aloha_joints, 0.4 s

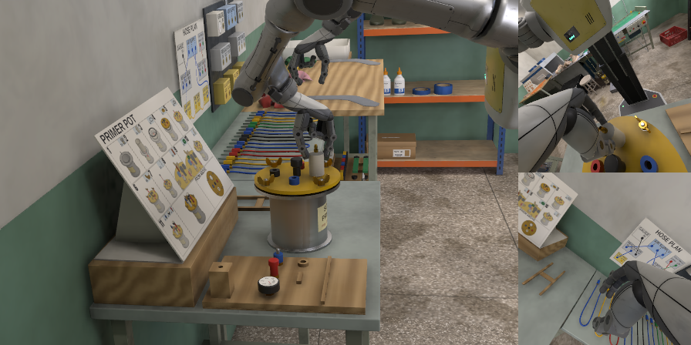R joints 71 95 -71 114 -105 52 -136, 563 -373 302, 0 0 -100, 100 1 0, 44, tips 14 20 134, 26 81 135, 7 81 136, -11 44 71. L joints 106 36 -127 87 -19 65 48, 511 40 220, 0 -1 -100, 93 36 0, 16, tips 15 -28 134, 16 -73 135, 7 -48 68, -11 -46 60. Torso joints 810. Base. Camera 365 1463 687, 18 -92 -34, -98 -17 -6
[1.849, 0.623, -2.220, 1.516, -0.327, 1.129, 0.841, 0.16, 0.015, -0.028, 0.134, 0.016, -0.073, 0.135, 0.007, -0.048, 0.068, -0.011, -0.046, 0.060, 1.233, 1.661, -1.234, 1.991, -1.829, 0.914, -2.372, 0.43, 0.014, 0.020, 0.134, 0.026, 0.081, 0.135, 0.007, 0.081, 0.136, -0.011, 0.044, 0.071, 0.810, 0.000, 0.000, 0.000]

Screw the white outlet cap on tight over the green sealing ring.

[1.887, 0.424, -2.141, 1.386, -0.720, 1.491, 0.283, 0.01, 0.016, -0.046, 0.129, 0.019, -0.055, 0.130, 0.007, -0.048, 0.068, -0.011, -0.046, 0.060, 1.234, 1.659, -1.233, 1.992, -1.831, 0.917, -2.369, 0.43, 0.014, 0.021, 0.134, 0.026, 0.081, 0.135, 0.007, 0.081, 0.136, -0.011, 0.044, 0.071, 0.811, 0.000, 0.000, 0.000]
